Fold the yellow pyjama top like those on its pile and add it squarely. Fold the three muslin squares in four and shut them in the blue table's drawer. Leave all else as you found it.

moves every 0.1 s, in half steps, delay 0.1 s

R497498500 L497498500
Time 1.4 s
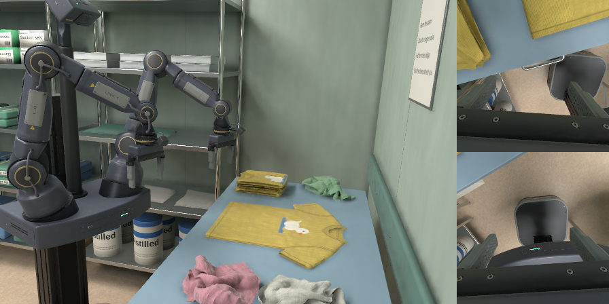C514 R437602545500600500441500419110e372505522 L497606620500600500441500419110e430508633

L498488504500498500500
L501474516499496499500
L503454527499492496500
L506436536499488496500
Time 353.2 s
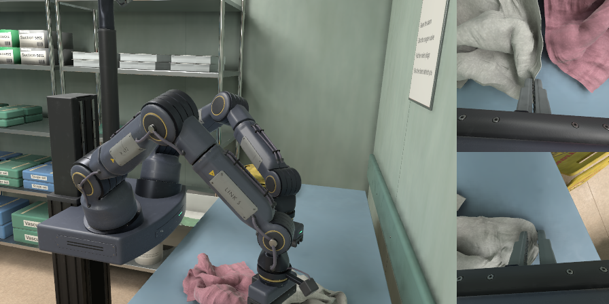C514 R528642422501600500433500426014e473530437 L537632471500600500416500555002e503537532

R497506503500500500494
hold
R497504503
hold
R497504503500500503495
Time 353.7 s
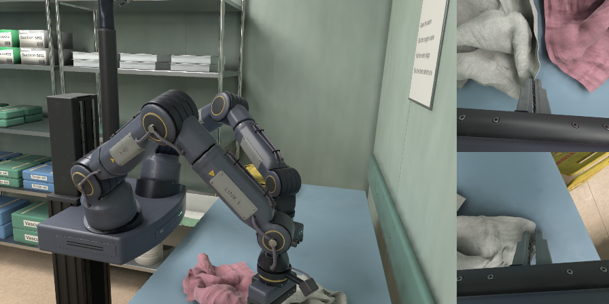C514 R528642422501600500433500426007e473530437 L537632471500600500416500555002e503537532

hold
R498506504500500500500
hold
R498504504
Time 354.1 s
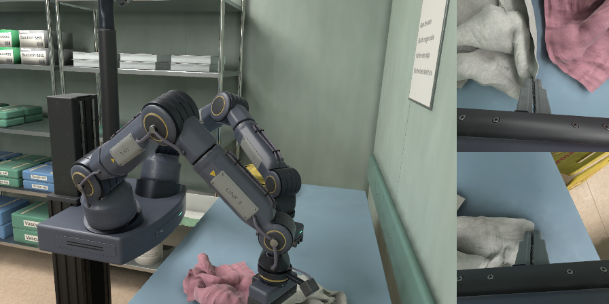C514 R528642422500600500433500426002e473530437 L537632471500600500416500555002e503537532

hold
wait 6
R500488503501506499500 L503488503499498499500
R501466504504514499500 L505476506497496500500
R503438506506522497500 L508460509494494500500
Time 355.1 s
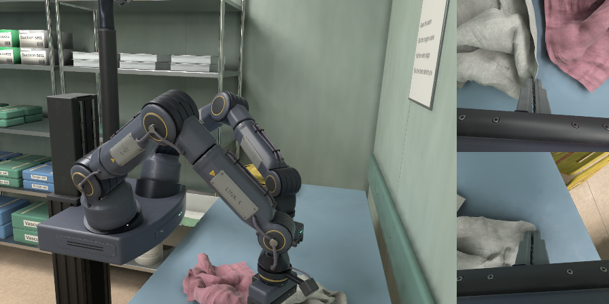C514 R528642422500600500432500427001e472529437 L538631471500600499416500554002e502537532

R505418506507528496500 L511448512493492498500
R505412506510532496500 L514440515493490498500
R507412507510532496500 L512438516492490500500
R507414507512530495500 L512434516492490500500
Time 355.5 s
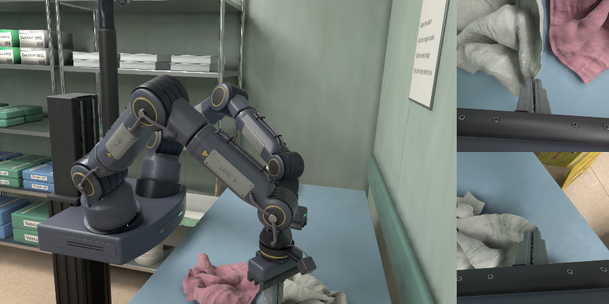C514 R530624423504600506417506445001e465520439 L540620473501600494413504549002e502528539

R505410509513530496500 L512428516492492500500
R504406510514530495500 L512420516490492498500
R504404513514528495500 L511414517490492495500
R504404513516528494500 L511406517490492495500
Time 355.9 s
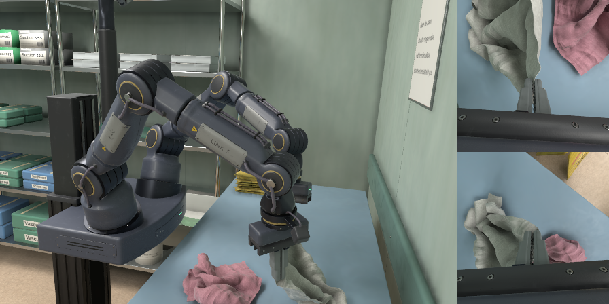C514 R531607424508599513408513463001e459514441 L543606476502599488410507543002e501522545

R505404514516530494500 L511404517489494497500
R506412516517528495500 L513412520489494497500
R508416517517528495500 L515416525489492497500
R508428523514524498500 L517428530493492498500
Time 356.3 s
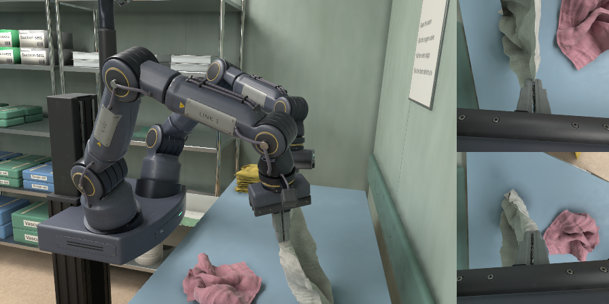C514 R533584427517596524403521489001e451508444 L546584480507598479408514537002e496511556

R507438529511518498500 L520438539494496500500
R514442542510514499500 L521442552494496500500
R518444554510512502500 L522444565
R520446569508510503500 L524446579499498501500
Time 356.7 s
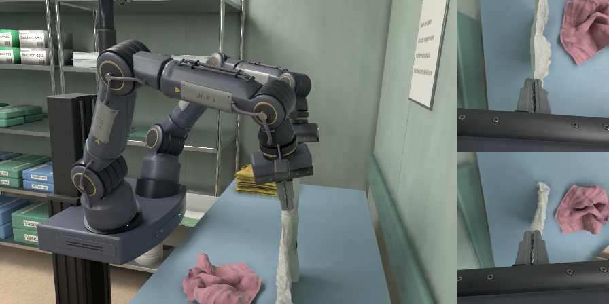C514 R535572434522593529402522502001e450506446 L550572487508597475407516533002e495508562

R522452577507510502500 L525452586499498501500
R522458586508512500500 L523458593499496501500
R522464589510512502500 L520464596499496501500
R517476583508510503500 L516478591499498501500
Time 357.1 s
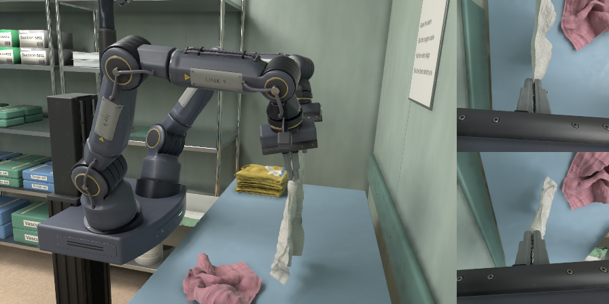C514 R540562451523591534403520512001e450503451 L555561504507596473406516531002e493504574

R512488581506508503500 L514488588500498503500
R507496578504506504500 L508494585501498504500
R501498578 L502498588501498504500
R494500579501500504500 L497502590501498504500
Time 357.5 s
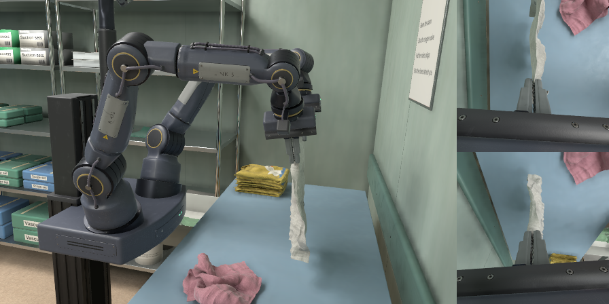C514 R543558469523590538403516519001e451502455 L557557522506596472405514529002e490502585

R488502582501500504500 L492502592504500504500
R484504583500500506500e501496516 L488502593504500504500
R481504586500500506500 L484504594504500504500
R477504587500502506500 L479504598504500504500
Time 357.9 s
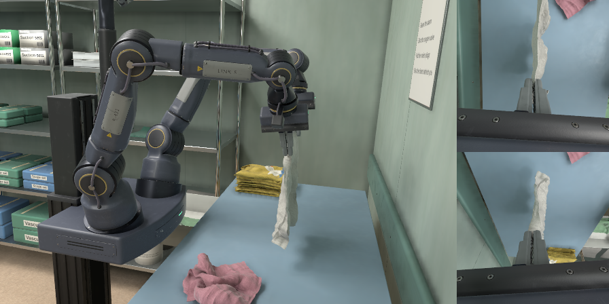C514 R541558487519590539403513520001e451500460 L556557541502596472405511529002e485500595

R474504587501502504500 L477504595503500506500
R476504571501500504500 L479504580
R481504550 L484504559503498503500
R489504524 L490502534
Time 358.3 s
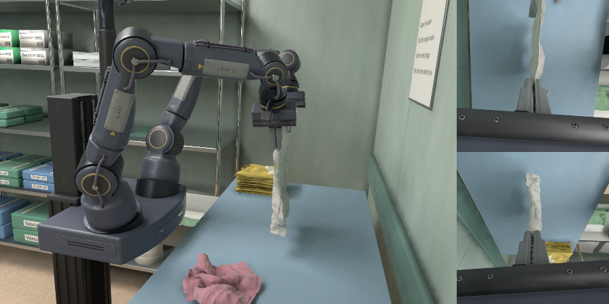C514 R536559505517590540403509521001e450499464 L551558559499596472405508529002e478498602

R494502503
hold
hold
hold
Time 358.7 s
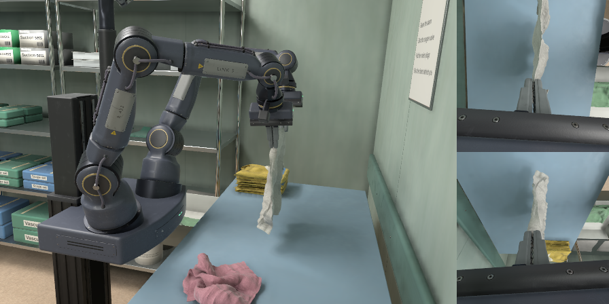C514 R535559509516590540402508521001e450498465 L550558563498596473404506528002e476498603

hold
hold
hold
hold
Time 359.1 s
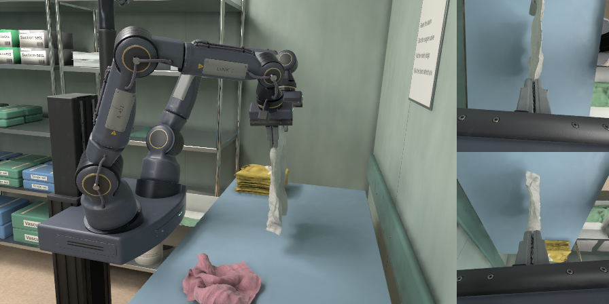C514 R535559509516590540402508521001e450498465 L550558563498596473404506528002e476498603

hold
hold
hold
hold
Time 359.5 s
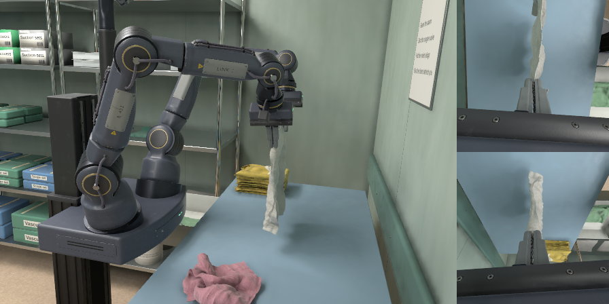C514 R535559509516590540402508521001e450498465 L550558563498596473404506528002e476498603

R482502501499500501500 L484502509503500500500
R466502507 L467502517
R446502515500502503500 L448502523504500502500
R434504520500502506500 L435502527504500504500
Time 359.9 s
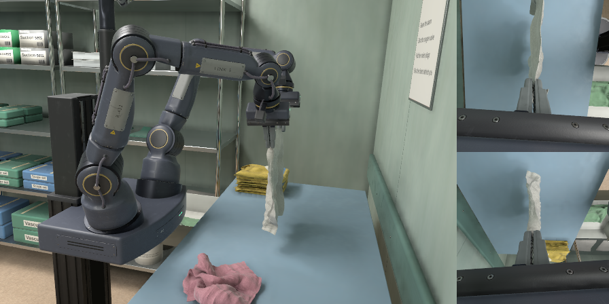C514 R532559510515590540402507521001e448497465 L547559564498596474404506529002e473497605

R433506519 L432506527504498504500
R434506517498500504500 L435510524506498503500
R434508517500502506500 L435510524506500503500
R437512515500502506500 L440512523504500504500
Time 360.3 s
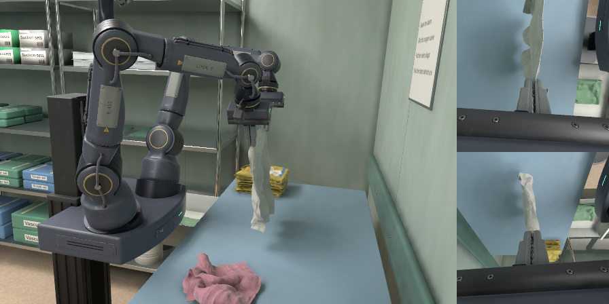C514 R518560515513590541403504522001e438495464 L533560569496597476404503528002e461495609

R437520515498502504500 L440522523504500502500
R439530513499504501500 L440532520503500497500
R452540509496506498500 L453540517502498493500
R472548502496508498500 L474546510500498492500
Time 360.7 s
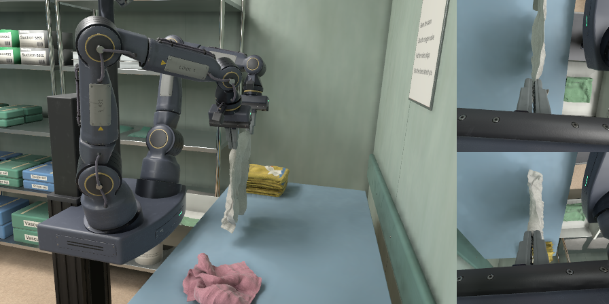C514 R505564519512591540403501525001e429494462 L520564573495597477404502528002e449495612

R510550490496512496500 L513548499499498487500
R543550482496516496500 L546548490501498483500
R555548479496516496500 L557548488501498483500
R555546479496514496500 L557546488501498483500
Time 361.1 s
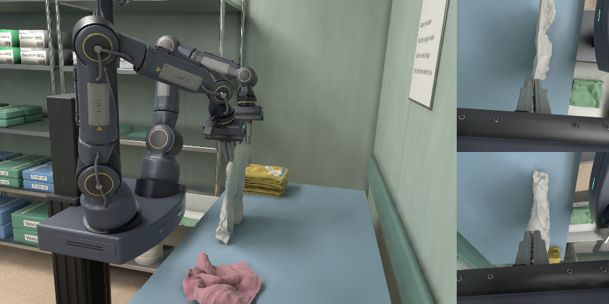C514 R506574519517591537406504533001e431494463 L521574573504597476404511527002e448495612

R553544478496512496500 L554540488499498484500
R553542478496512496500 L553540486501498486500
R553542478496512496500 L556542487501498486500
R550542478496512496500 L554540488501498486500
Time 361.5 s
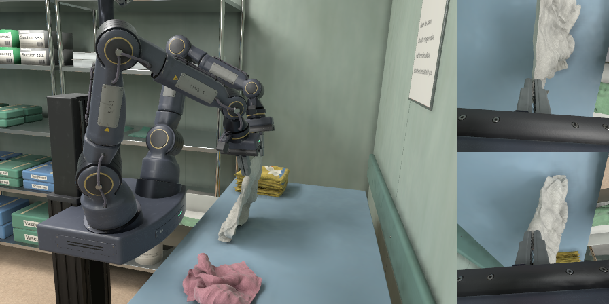C514 R519584515523591534410507542001e442495466 L533584569515596476405521525002e458495610

R549544479496510496500 L553542489499498487500
R549544479497510494500 L551542488500498489500
R549548479497510494500 L551546488500498489500
R549548479497508497500 L551546488500500489500
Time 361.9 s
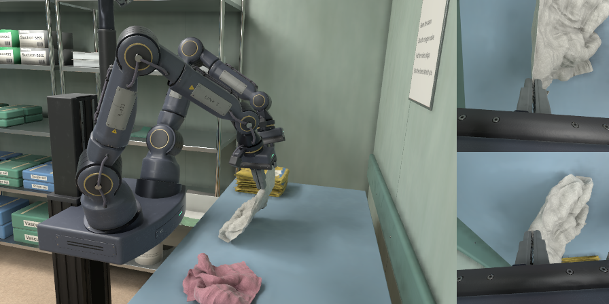C514 R530593512528591530413510549001e452498468 L545593566523594475407529524002e469497607

R546548479497508497500 L550546489500500489500
R546546479499508496500 L548544491500498492500
R546548479497510494500 L548546491500498492500
R548548478496510496500 L550548489500498489500e558524474
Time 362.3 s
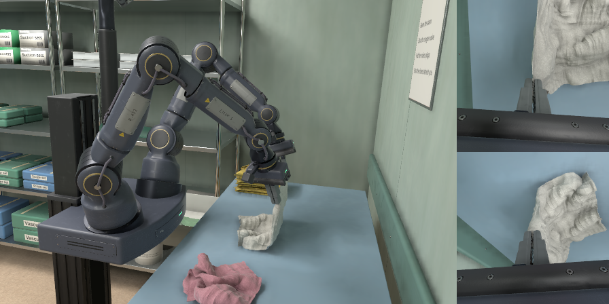C514 R541603509532590528417512554001e463503470 L556603563529592475409535524002e482501604

R546548479497508497500 L548548491500498489500e555526474
R543550479499506496500 L546546490500498492500e555530477
R543552479499506496500 L547548492500498492500
R545550480497508497500 L548548491500498492500
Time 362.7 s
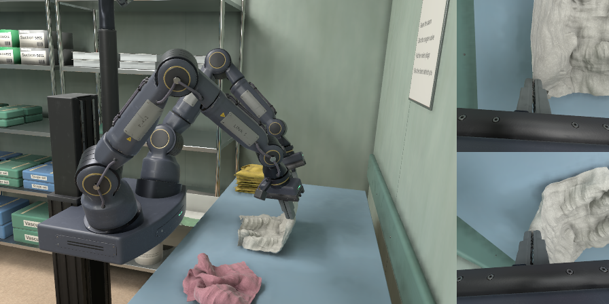C514 R552613506536590526421515559001e473510472 L566613561535590475411540523002e493506599

R543550479497508497500 L547550492500498492500
R543550479499506496500e544548495 L546550493500498492500
R543552479499506496500e543552493 L544550492502500493500
R540552479499506499500 L546550490502500493500
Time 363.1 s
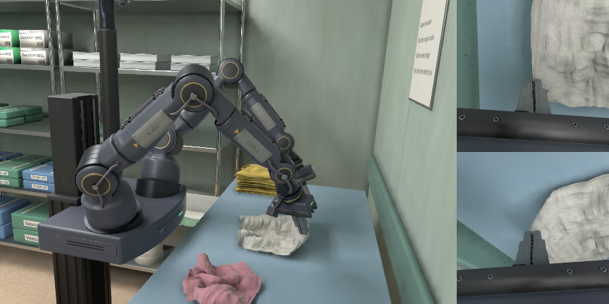C514 R562623504539589524424516563001e482519473 L577623558540588474414545522002e504514596

R540554479497506497500 L544552492502498493500
R539550480 L541550495502498493500
R530542483497504497500 L534540496
R520530484 L524528497500498497500
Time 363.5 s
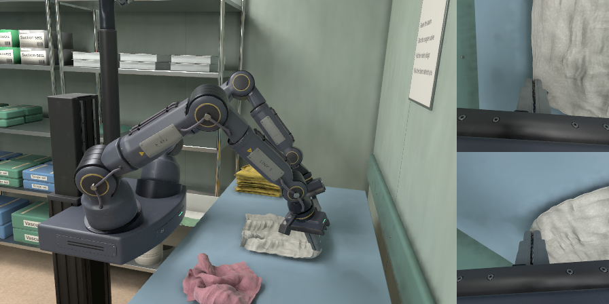C514 R572634501541589522426518565001e490530473 L586634555543587475415549522002e514524592

R509518486499502499500 L511516500500498497500
hold
hold
hold
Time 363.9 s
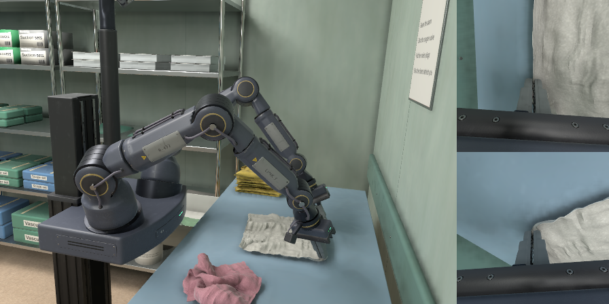C514 R575638500542588522427518566001e493534473 L590638554544586474416550521002e516528591

R498502491498502504500 L500502506504498504500
R498502491498504507500 L501504504505498512500
R500504492500504511500 L503504503505498517500
R500504492498506515500 L503504500506498521500
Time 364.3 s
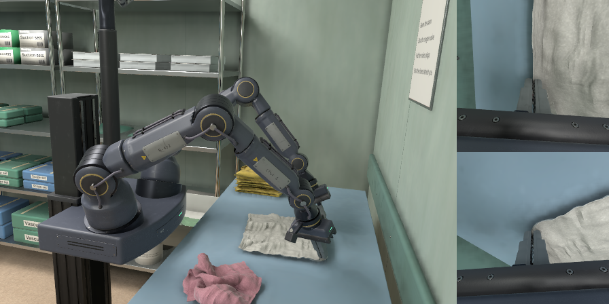C514 R575638500540589521428516567001e493535474 L590639554541588475414546521002e517529590

R500504492498506518500 L503504500509498524500
R499504493499506517500 L503504500509498524500
R500504492499506517500 L501504499507498526500
R499504493499506517500 L500504500508498523500
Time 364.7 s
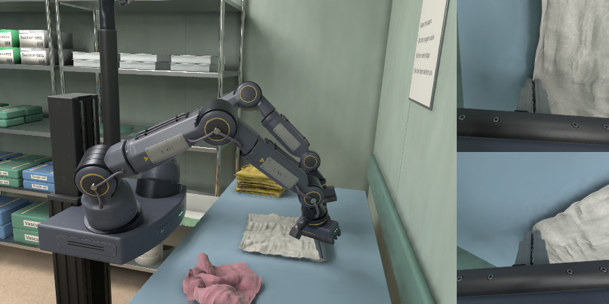C514 R576639500529593520429507571001e495538477 L591639554525595480407529522002e520533587

R497504494499506514500 L500502500506498519500
R497502494498504510500 L500502500505498514500
hold
R496502496499500501500 L499500501503500503500
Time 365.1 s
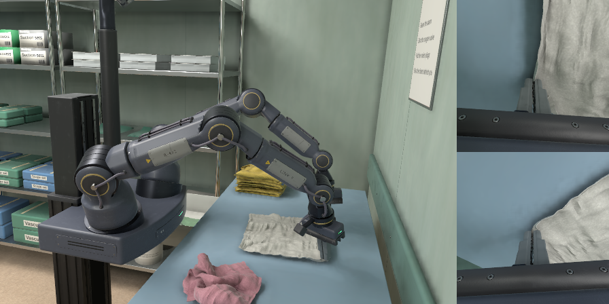C514 R576639499521596519432500573001e497542479 L592640553511598483403515521002e522538584

hold
hold
L497502503500500500520
hold
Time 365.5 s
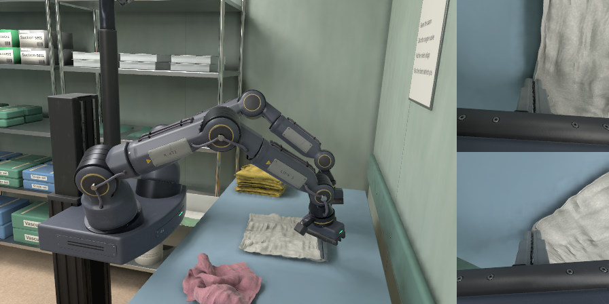C514 R576639500520596519432499573001e497542479 L592640553510598484403513522002e523539583

hold
L497498497
hold
hold
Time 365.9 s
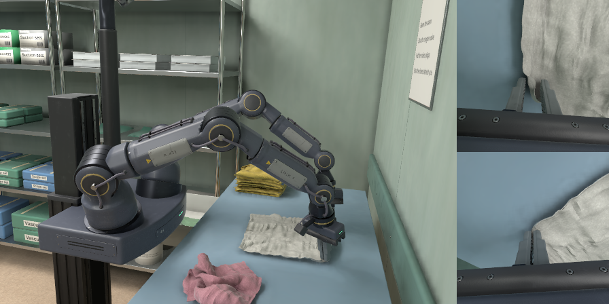C514 R576640499520596519432500573001e498542479 L592640553510598484403513521022e523539584

hold
L504494499501498501500
L511490498501494504503
R499498499 L516484499501490507500
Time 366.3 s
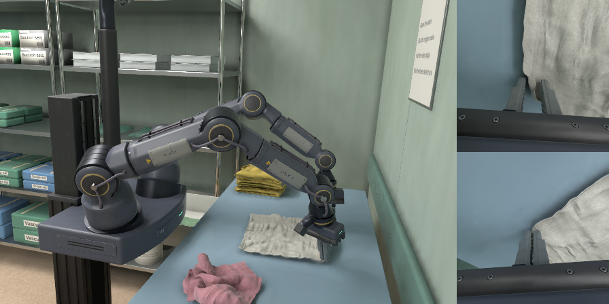C514 R576640499520596519432500573001e498542479 L593639553509598484403512520022e523539583

L517482503501484507500
L515478510503478503500
L509480516503472500500
L506480519504470499500
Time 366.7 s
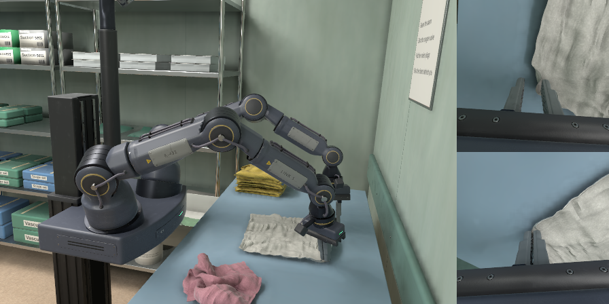C514 R576640499520596519432500573001e498542479 L596636555507599487401508507025e524542581

L504482519503470497503
L504482516504470496500
L501486516506468497500
L498490513503470500500
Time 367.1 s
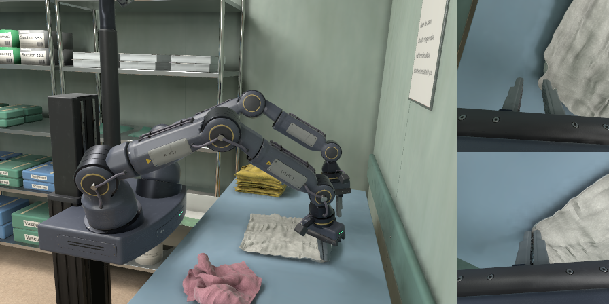C514 R576640499520596519432500573001e498542479 L598632559512599492402510484028e522538580

L495492510500470500500
L491494508500468500500
L490496510500470500503
L491496508500476500500
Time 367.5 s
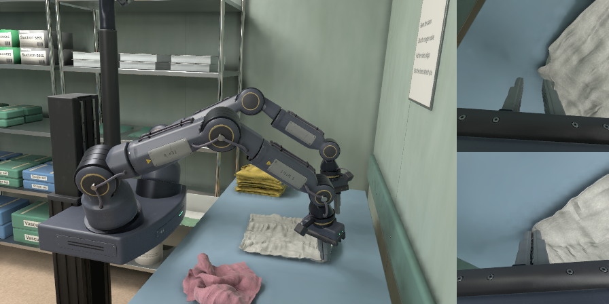C514 R576640499520596519432500573001e498542479 L597631561513599495408510461028e521536578

L491498505500482500500
hold
L496498501
hold
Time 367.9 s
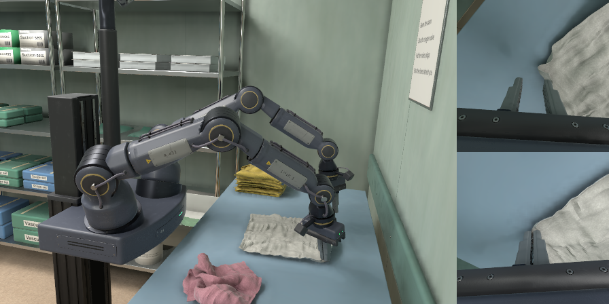C514 R576640499520596519432500573001e498542479 L596631562514599496413510452031e520534577

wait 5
L497498497
L496498496
hold
hold
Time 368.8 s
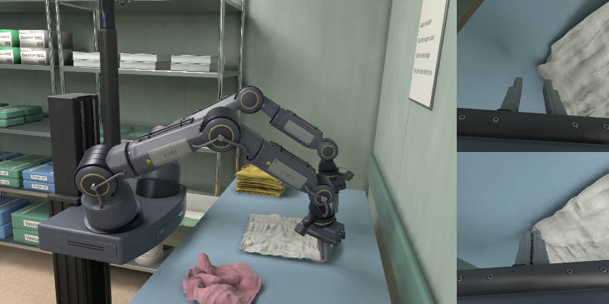C514 R576640499520596519432500573001e498542479 L595631562513599497413510452031e520534577

hold
L497498494500492500500
L495498488500484503504
L491498484498478504500
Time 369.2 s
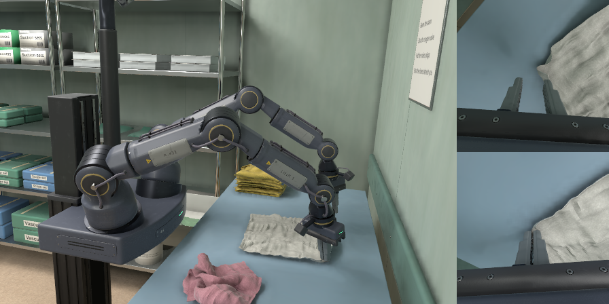C514 R576640499520596519432500573001e498542479 L595631561513599497415510448031e520534577

L491500481498472504506
L491502481497470506500
L492504486497470506500
L493504490498474504500
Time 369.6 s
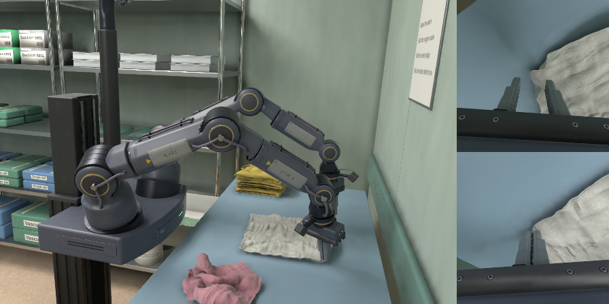C514 R576640499520596519432500573001e498542479 L594632558510599498427506432037e520535573

L495508491498480504500
L496520496500486503500
L497528497500490500500
L499526499500492500500
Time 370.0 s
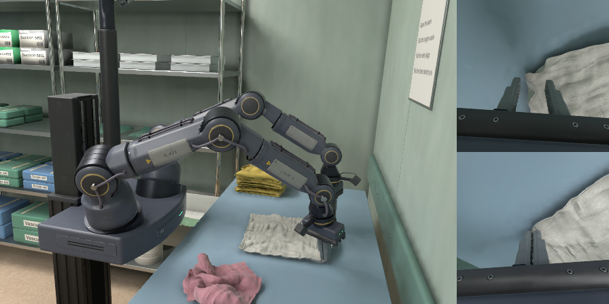C514 R576640499520596519432500573001e498542479 L594635556508600498437503422037e521537570

L497520500500494503500
L497510500
hold
hold
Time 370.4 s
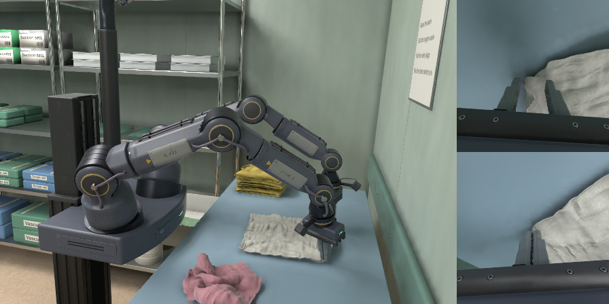C514 R576640499520596519432500573001e498542479 L594639556506600498440503420037e523541570

L500498503499500499493
L503498506499500499485
L504498507
L503498506500500500479
L501498507
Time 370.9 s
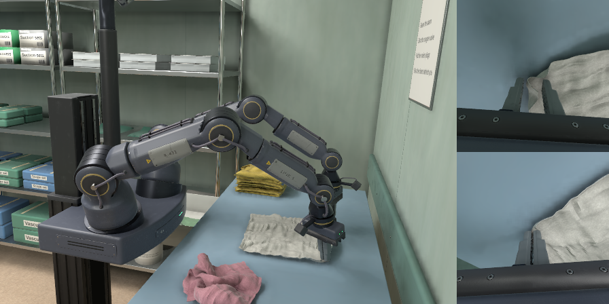C514 R576640499520596519432500573001e498542479 L595639557507600498440502420016e523541571

L502498509501500499493
L504498507501500499493
L504498507500500500495
hold
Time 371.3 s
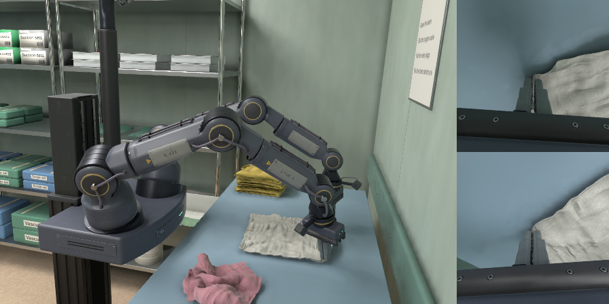C514 R576640499520596519432500573001e498542479 L595639559507600498440503420004e523542571

hold
hold
hold
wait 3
R496492498500498500500 L493490501500508500500
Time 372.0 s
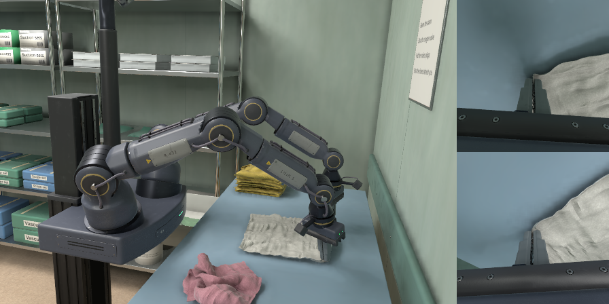C514 R576640499520596519432500573001e498542479 L596639559507600498440503420002e523542572

R494482500501494499500 L489480502497516500500
R490472501501490499500 L484470504493524498500e492476515
R489466502501488499500 L480466505492530500500
R484466504503488497500 L476464506492532500500
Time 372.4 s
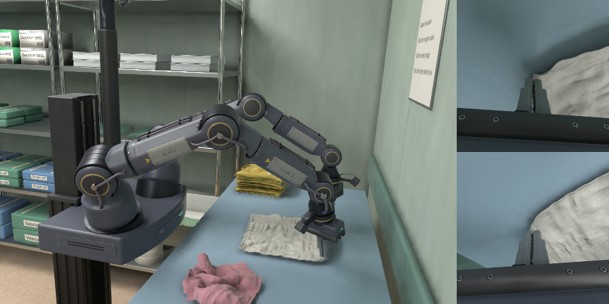C514 R575637499520596520429500570001e496540478 L594636560507600495432501427002e522538574

R483466502502486496500 L474466507490534501500
R480468502500486497500 L473468509490534501500
R480470505501488499500 L470470509492534500500
R477472505503488497500 L467472509493534498500
